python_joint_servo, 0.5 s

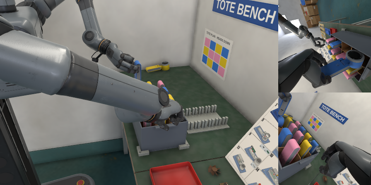R joints 18 116 -45 119 -119 -2 -140, 489 -329 964, 33 11 -94, 89 29 35, 18, tips 17 29 123, 25 64 124, 6 64 124, -13 41 66. L joints 113 62 -132 135 -32 -39 62, 474 -22 1050, 90 -13 -42, 16 99 5, 34, tips 17 -21 124, 26 -71 125, 6 -71 124, -13 -42 56. Torso joints 674. Base. Camera 205 -813 1403, 29 81 -50, 94 -34 -1
right.servo_j([0.308, 2.016, -0.785, 2.084, -2.069, -0.029, -2.443])
right.gripper.move(0.018)
right.move_thumb(0.017, 0.029, 0.123)
right.move_index(0.025, 0.064, 0.124)
right.move_middle(0.006, 0.064, 0.124)
right.move_ring(-0.013, 0.041, 0.066)
left.servo_j([1.965, 1.084, -2.307, 2.363, -0.565, -0.685, 1.083])
left.gripper.move(0.034)
left.move_thumb(0.017, -0.021, 0.124)
left.move_index(0.026, -0.071, 0.125)
left.move_middle(0.006, -0.071, 0.124)
left.move_ring(-0.013, -0.042, 0.056)
torso.move(0.674)
base.move(0.000, 0.000, 0.000)

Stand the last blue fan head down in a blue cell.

right.servo_j([0.302, 2.020, -0.780, 2.085, -2.074, -0.032, -2.436])
left.servo_j([1.665, 0.987, -2.227, 2.243, -0.679, -0.773, 1.020])
left.gripper.move(0.019)
left.move_thumb(0.020, -0.053, 0.113)
left.move_index(0.024, -0.053, 0.120)
left.move_middle(0.006, -0.057, 0.119)
left.move_ring(-0.013, -0.042, 0.057)
